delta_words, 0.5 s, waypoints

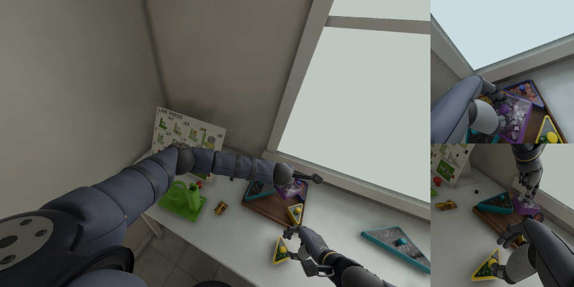R 245 618 154, -29 95 8, 14 -4 99, 34, tips 15 22 124, 23 71 125, 6 72 125, -10 40 66, -22 39 59. L 309 593 374, 30 95 -7, -37 5 -93, 12, tips 15 -32 124, 24 -58 126, 6 -59 125, -10 -43 56, -22 -42 51. Base. Camera 1596, 0 70 72, 100 0 0

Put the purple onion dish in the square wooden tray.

R left 1 close 1t500500500i500500500m500500500r500500499l500500499 L right 31 down 5 near 6 cw 5 tipright 1 close 11t502482494i498510496m500509496r500501500l500500500 B500500500
